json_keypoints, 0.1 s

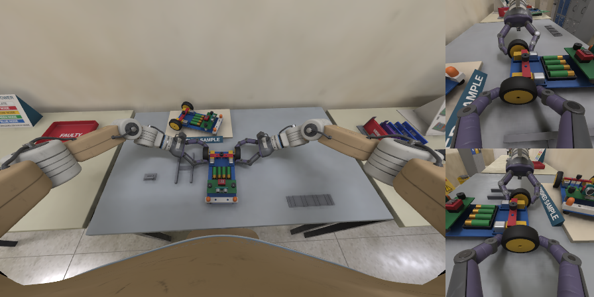R 450 -66 834, 1 87 -50, 100 -1 0, 55, tips 0 -35 145, 0 37 146. L 448 74 833, 1 -86 -51, -100 -1 0, 55, tips 0 34 145, 0 -38 146. Base. Head 0 54. Camera 94 0 1374, 58 0 -81, 0 -100 0
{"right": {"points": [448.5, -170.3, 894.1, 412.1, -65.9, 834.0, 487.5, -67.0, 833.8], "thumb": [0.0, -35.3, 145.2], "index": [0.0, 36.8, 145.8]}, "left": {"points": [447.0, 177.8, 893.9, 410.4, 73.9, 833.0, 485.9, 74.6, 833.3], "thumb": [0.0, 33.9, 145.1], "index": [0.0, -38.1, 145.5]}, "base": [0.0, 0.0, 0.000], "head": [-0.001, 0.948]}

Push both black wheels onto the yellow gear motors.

{"right": {"points": [447.6, -160.1, 894.5, 417.9, -55.4, 835.4, 478.8, -55.9, 835.4], "thumb": [0.0, -1.3, 133.7], "index": [0.0, -13.3, 124.2]}, "left": {"points": [446.6, 167.4, 894.2, 416.9, 63.1, 834.3, 477.7, 63.3, 834.7], "thumb": [0.0, 0.2, 133.4], "index": [0.0, 12.1, 124.9]}, "base": [0.0, 0.1, 0.000], "head": [0.001, 0.948]}
